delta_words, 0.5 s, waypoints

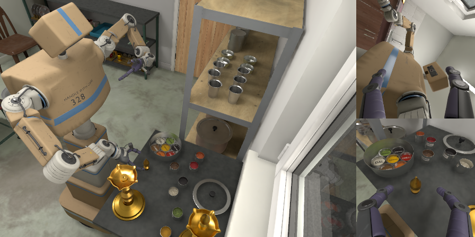R -125 1035 706, 71 68 21, 29 0 -96, 95, tips 0 -57 146, 0 55 147. L -228 712 1066, -42 -21 -88, 53 -85 -5, 126, tips 0 75 146, 0 -74 147. Base. Camera 1119, 5 70 71, 100 -7 0

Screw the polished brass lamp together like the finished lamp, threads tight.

R right 23 down 30 away 6 close 32t500513500i500478500 L right 0 tipaway 0 B500500500
